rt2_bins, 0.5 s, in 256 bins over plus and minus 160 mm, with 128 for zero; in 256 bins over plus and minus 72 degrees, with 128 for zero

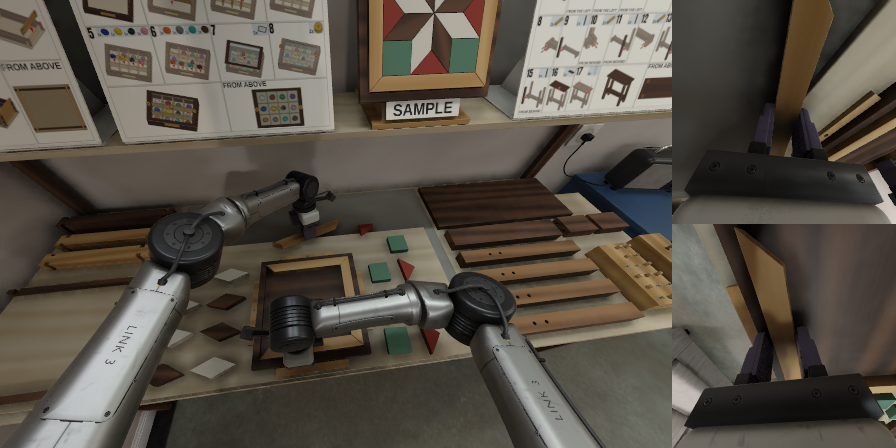R 332 89 46, -3 -1 -100, 98 22 -3, 33. L 667 136 31, -18 -4 -98, -81 -56 17, 24. Base. Head 5 51. Camera 236 7 617, 63 6 -78, 9 -100 0

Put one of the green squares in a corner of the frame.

0 132 102 154 128 127 127 59 111 132 162 129 126 143 215 128 128 128 128 128
